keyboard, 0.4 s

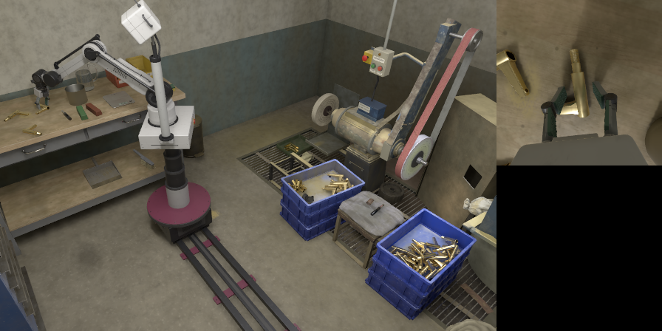R -1422 1258 2366, -30 94 15, 45 0 89, 54. Base. Camera 2179, 0 60 80, 100 -1 0

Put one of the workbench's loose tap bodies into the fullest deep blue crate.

> x40
